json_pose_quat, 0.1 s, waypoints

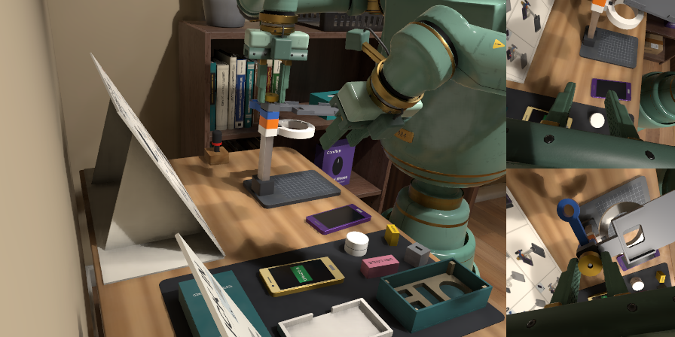R 454 -62 217, 2 0 -100, -98 21 -2, 28. L 443 153 206, 1 -65 -76, -100 0 -2, 40. Base. Camera 837 647 432, -40 -81 -42, -90 42 5
{"right": {"position": [0.454, -0.062, 0.217], "rotation": [0.008, -0.630, 0.777, -0.007], "gripper": 0.028}, "left": {"position": [0.443, 0.153, 0.206], "rotation": [0.237, 0.661, -0.667, 0.248], "gripper": 0.040}, "base": [0.000, 0.000, 0.000]}

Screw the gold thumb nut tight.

{"right": {"position": [0.454, -0.063, 0.218], "rotation": [0.006, -0.633, 0.774, -0.007], "gripper": 0.043}, "left": {"position": [0.443, 0.154, 0.206], "rotation": [0.238, 0.660, -0.670, 0.244], "gripper": 0.041}, "base": [0.000, 0.000, -0.001]}
